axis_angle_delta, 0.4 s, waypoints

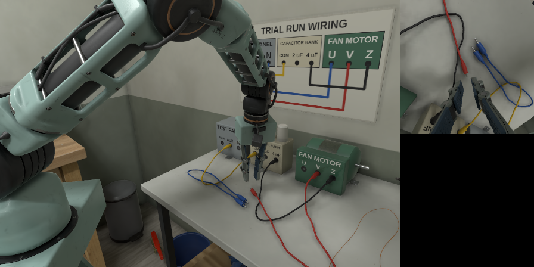R 495 278 60, -2 18 -98, -100 -7 1, 22. Base. Camera 330 -382 447, 3 94 -35, 100 -6 -8

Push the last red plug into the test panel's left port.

position: -0.3 -0.7 -3.5; rotation: -0.22 -0.22 0.95 1.7
base: 0.0 0.0 0.0
